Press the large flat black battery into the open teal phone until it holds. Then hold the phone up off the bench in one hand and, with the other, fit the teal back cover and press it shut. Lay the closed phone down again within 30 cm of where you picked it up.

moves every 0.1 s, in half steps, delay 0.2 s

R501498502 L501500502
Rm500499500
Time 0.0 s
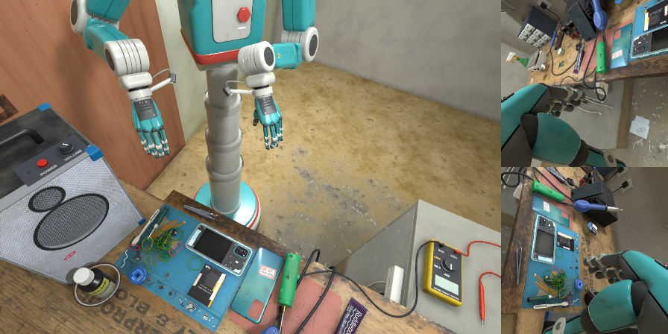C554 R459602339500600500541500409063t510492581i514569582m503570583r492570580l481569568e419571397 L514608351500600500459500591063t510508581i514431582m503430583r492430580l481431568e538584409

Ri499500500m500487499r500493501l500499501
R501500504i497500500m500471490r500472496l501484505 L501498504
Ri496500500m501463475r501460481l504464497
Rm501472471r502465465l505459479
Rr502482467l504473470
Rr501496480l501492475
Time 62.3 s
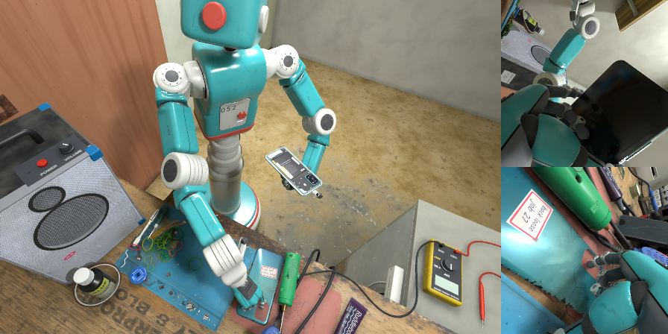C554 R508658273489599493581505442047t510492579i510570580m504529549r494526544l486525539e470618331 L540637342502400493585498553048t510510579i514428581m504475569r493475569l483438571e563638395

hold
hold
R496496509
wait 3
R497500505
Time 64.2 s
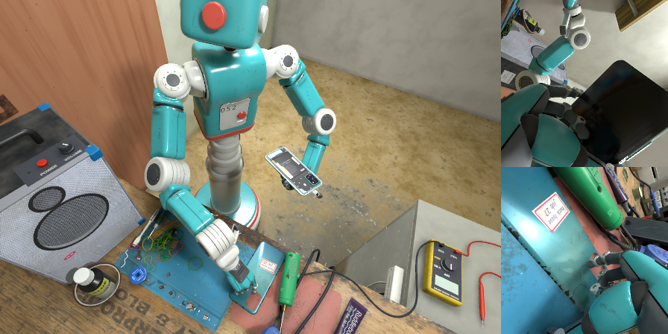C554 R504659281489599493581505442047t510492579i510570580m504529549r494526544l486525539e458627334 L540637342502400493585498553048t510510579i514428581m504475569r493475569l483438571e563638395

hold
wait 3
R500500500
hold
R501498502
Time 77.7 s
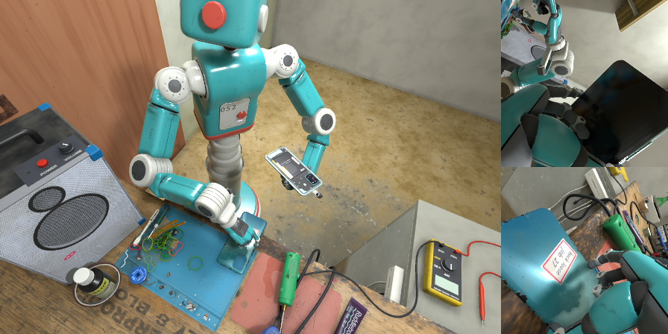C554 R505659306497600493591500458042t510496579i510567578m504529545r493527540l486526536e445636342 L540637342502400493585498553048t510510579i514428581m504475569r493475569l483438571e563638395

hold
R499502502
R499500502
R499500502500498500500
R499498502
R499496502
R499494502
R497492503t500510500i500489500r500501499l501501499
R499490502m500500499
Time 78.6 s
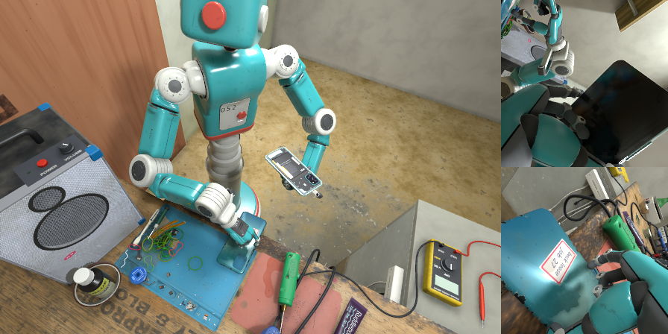C554 R505659306497600493591500459040t510497579i510565578m504529545r493527540l486526536e445636342 L540637342502400493585498553048t510510579i514428581m504475569r493475569l483438571e563638395

R499488502t500511501i500489500
R499486502t501512501i501488500r500500499l500500499
Rt501513501i501486500m500501499
Rt501513500i501487500m500500498r500501498l500500499
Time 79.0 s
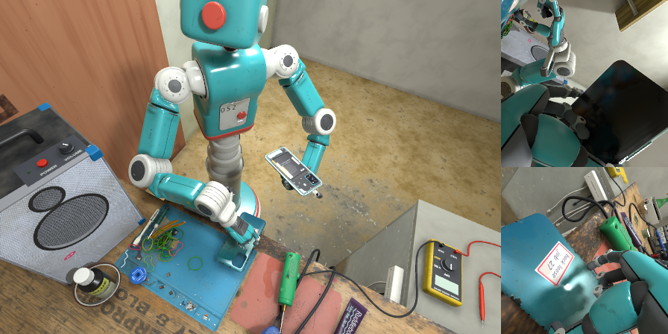C554 R505657306497600493591500459040t510497579i510565578m504529544r493528539l486527535e445635341 L540636342502400493585498553048t510510579i514428581m504475569r493475569l483438571e563638395

R501498502t500506499i500495499m500500498r500501499
Rt499489497i499511498m500499506r500499505l500499505
Rt499489499i499510499
Rt500495501i500503500m500500505r500499504l500499503
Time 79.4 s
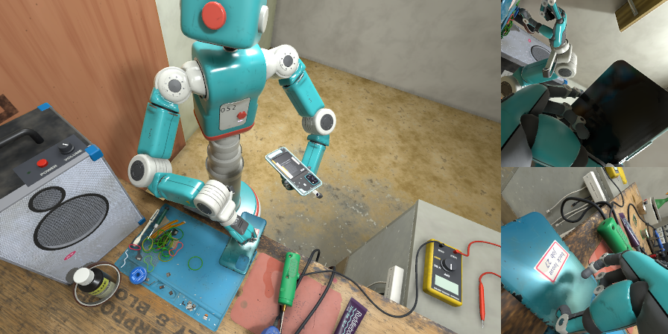C554 R505656306497600493591500459019t511511579i511551578m504529542r493528538l486527534e445635341 L540636342502400493585498553048t510510579i514428581m504475569r493475569l483438571e563638395

Rt500495498i500504498m500501502l500500501
Rt500496499i500504500r500500501
Rt499494501i499507503
Rt500494504i500507506
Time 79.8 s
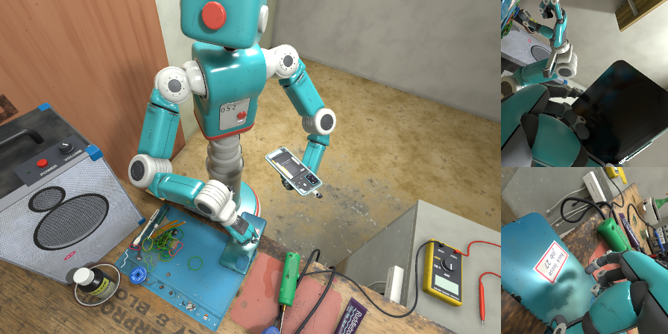C554 R505656306497600493591500459033t510501578i510559576m504529548r493527543l485526539e445635341 L540637342502400493585498553048t510510579i514428581m504475569r493475569l483438571e563638395

Rt500495504i500504505
Rt500497502i500503502
Rt500499500i500501500
hold
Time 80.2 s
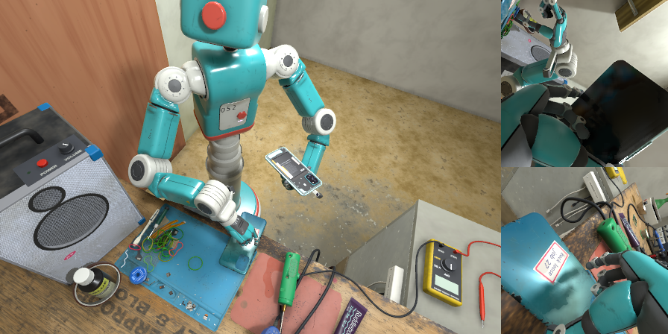C554 R505656306497600493591500459046t510493581i510569582m504529549r493526544l485526539e445635341 L540637342502400493585498553048t510510579i514428581m504475569r493475569l483438571e563638395

hold
Rt500501500i503503499
Rt500495498i504503499
Rt501493497
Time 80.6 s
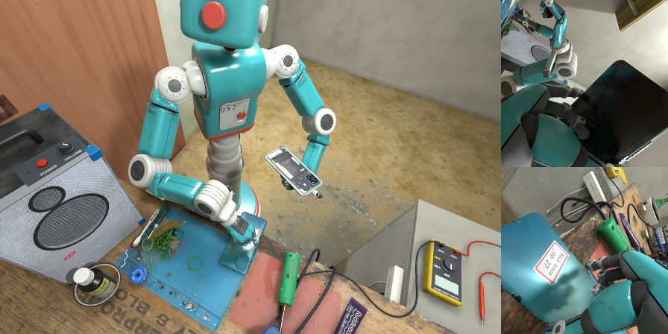C554 R505656306497600493591500459045t510493581i510567582m504529549r493526544l485526539e445635341 L540637342502400493585498553048t510510579i514428581m504475569r493475569l483438571e563638395

Rt501494498i503503499
hold
Ri501503499
Rt500499500i500503499
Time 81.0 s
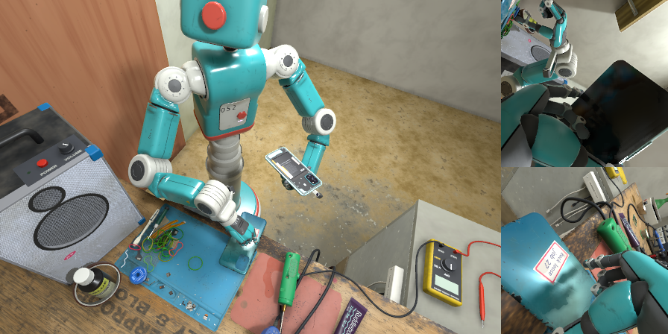C554 R505656306497600493591500459052t511487579i514568583m504529549r493526544l485526539e445635341 L540637342502400493585498553048t510510579i514428581m504475569r493475569l483438571e563638395

Ri500503499
Rt500498499i500503499
Ri500503499
Ri500503498
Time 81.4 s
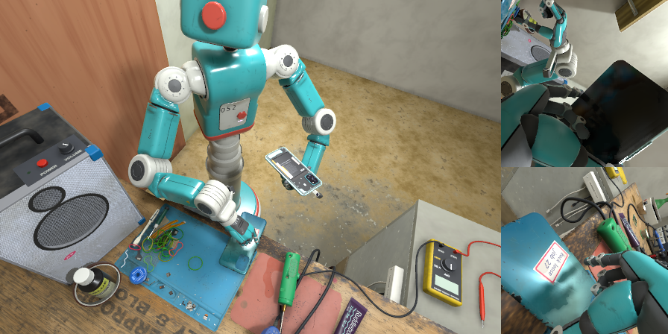C554 R505656306497600493591500459054t511486579i514571582m504529549r493526544l485526539e445635341 L540637342502400493585498553048t510510579i514428581m504475569r493475569l483438571e563638395

Ri500503499
Ri500503498
hold
Rt499501501i500503499
hold
Rt499500500
Rt500498499i500503498
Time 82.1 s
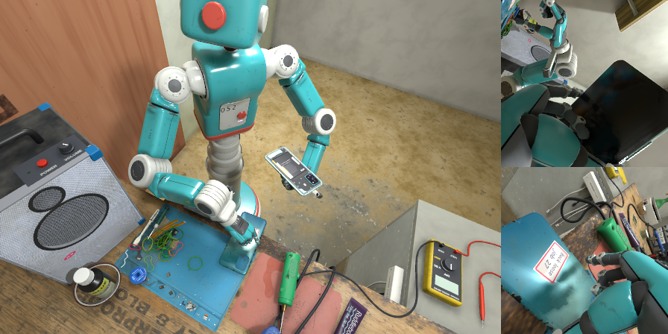C554 R505656306497600493591500459056t510485579i514575580m504529549r493526544l485526539e445635341 L540637342502400493585498553048t510510579i514428581m504475569r493475569l483438571e563638395

R501500502
R502504499500496500500
R504508499i501500500
R502512501500496500500i500498501
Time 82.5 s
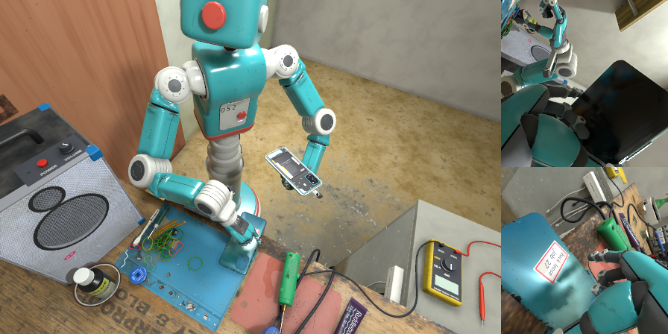C554 R505656306497600493591500459059t510484578i514578578m504529549r493526544l485526539e445635341 L540637342502400493585498553048t510510579i514428581m504475569r493475569l483438571e563638395

R501512502
R501508502i500499501
R499506502
R499504502i500501500
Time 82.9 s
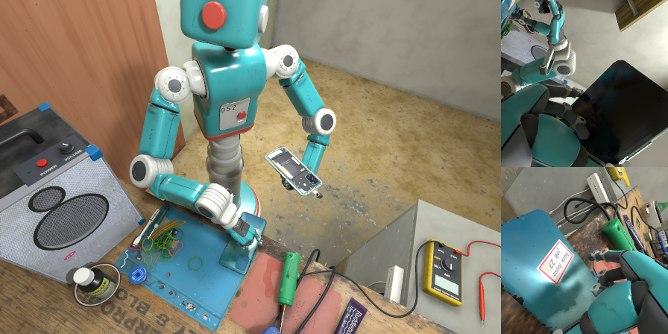C554 R506659306497600493592500461059t510484578i515576579m504529549r493526544l485526539e446635341 L540637342502400493585498553048t510510579i514428581m504475569r493475569l483438571e563638395

R499502502i500501499
hold
hold
Rt500511504i496492503
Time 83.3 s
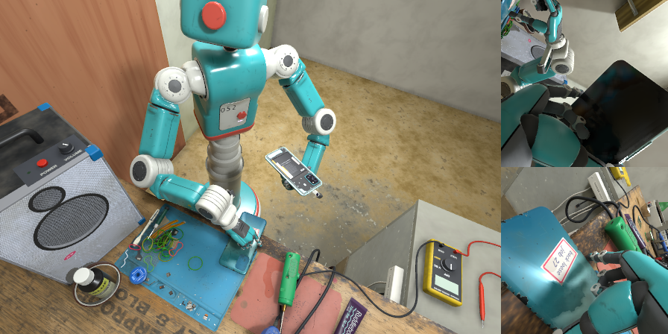C554 R506660306497600493592500461059t510484578i515577579m504529549r493526544l485526539e446636342 L540637342502400493585498553048t510510579i514428581m504475569r493475569l483438571e563638395

Rt500515504i495489503
hold
Rt500507502i498497501
Rt500512503i500493502
